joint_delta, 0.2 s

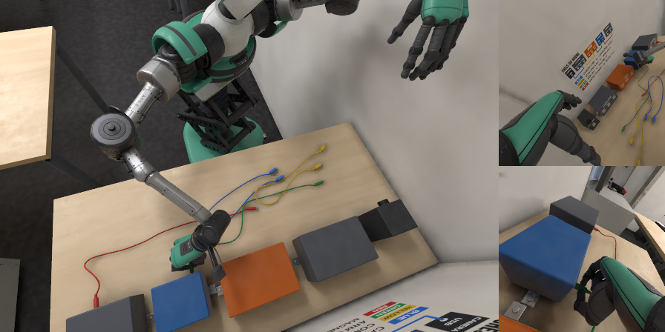R joints 109 77 -104 85 -123 96 -43, 499 -602 772, 19 -12 -98, -55 -84 0, 0, tips 18 35 106, 19 56 108, 6 45 63, -10 43 56, -22 42 51. L joints 130 5 -46 45 81 -97 -6, 594 -11 1220, 4 -7 -100, -61 78 -8, 96, tips 15 12 123, 21 -106 124, 4 -106 125, -13 -107 122, -28 -104 102. Torso joints 127. Base. Camera 616 -536 1516, -25 37 -90, 75 66 6

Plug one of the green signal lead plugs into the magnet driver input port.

R499495500492501498498501t502511494i503489493m500500501r500500500l500500500 L501498500497500501499500 B500500500
